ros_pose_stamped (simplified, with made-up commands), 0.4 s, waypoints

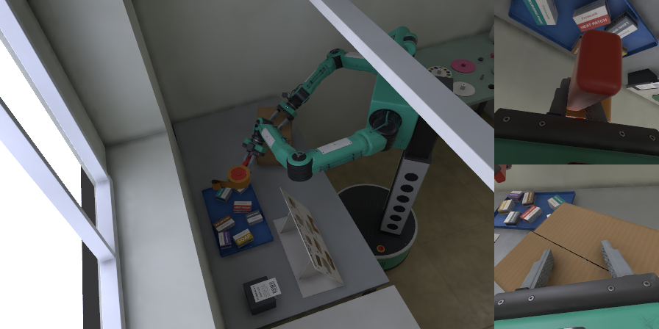R 623 51 224, 51 71 -48, 81 -58 0, 70. L 656 402 258, 25 65 -71, -94 35 -1, 22. Base. Camera 126 1491 1635, 29 -59 -75, -93 -35 -8
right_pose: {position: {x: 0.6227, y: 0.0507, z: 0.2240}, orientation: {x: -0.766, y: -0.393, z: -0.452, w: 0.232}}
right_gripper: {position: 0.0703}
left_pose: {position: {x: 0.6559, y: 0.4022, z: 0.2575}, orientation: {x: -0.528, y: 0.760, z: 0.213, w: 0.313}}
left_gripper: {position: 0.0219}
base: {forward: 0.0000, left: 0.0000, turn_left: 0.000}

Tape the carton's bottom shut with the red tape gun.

right_pose: {position: {x: 0.6376, y: 0.0336, z: 0.2200}, orientation: {x: -0.772, y: -0.385, z: -0.449, w: 0.230}}
left_pose: {position: {x: 0.6561, y: 0.4010, z: 0.2587}, orientation: {x: -0.526, y: 0.759, z: 0.218, w: 0.316}}
left_gripper: {position: 0.0002}
base: {forward: -0.0112, left: 0.0049, turn_left: 0.016}
